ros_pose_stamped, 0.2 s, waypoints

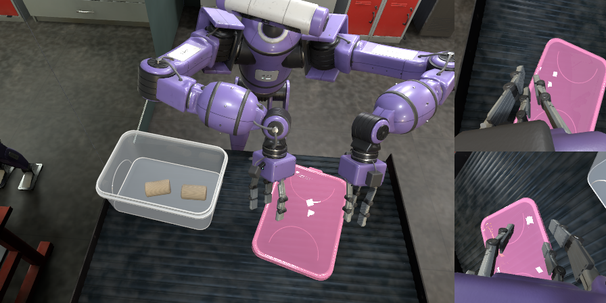R 643 18 84, 50 3 -87, -68 -61 -41, 70. L 645 244 86, 55 0 -84, 29 -94 19, 14. Camera 1069 -71 932, -58 -5 -81, -9 100 0
right_pose: {position: {x: 0.6429, y: 0.0176, z: 0.0842}, orientation: {x: -0.868, y: 0.424, z: -0.222, w: 0.128}}
right_gripper: {position: 0.0698}
left_pose: {position: {x: 0.6450, y: 0.2435, z: 0.0860}, orientation: {x: 0.943, y: 0.168, z: 0.283, w: 0.049}}
left_gripper: {position: 0.0143}

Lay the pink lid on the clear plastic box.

right_pose: {position: {x: 0.6586, y: 0.0218, z: 0.0842}, orientation: {x: -0.826, y: 0.508, z: -0.173, w: 0.175}}
left_pose: {position: {x: 0.6231, y: 0.2415, z: 0.0850}, orientation: {x: 0.936, y: 0.226, z: 0.270, w: 0.016}}
